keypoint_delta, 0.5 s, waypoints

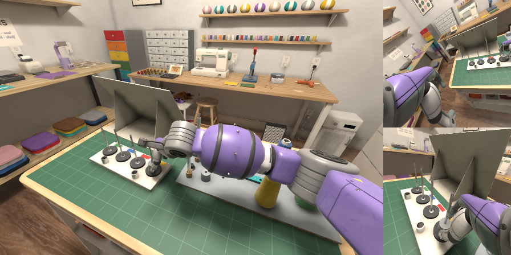R -129 385 373, -39 92 -5, -15 -1 99, 14, tips 17 27 124, 16 66 125, 7 45 62, -10 43 56. L -465 117 109, 0 100 0, 20 0 -98, 40, tips 15 -9 116, 15 -84 116, 7 -43 74, -10 -40 66. Base. Camera 434, 0 54 84, 100 0 0

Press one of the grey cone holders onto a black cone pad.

R499500500500500514504500486t498517495i502486496m500500500r500500500 L499500501500501505502501496t500500499i500500500m500500500r500500499 B500500500
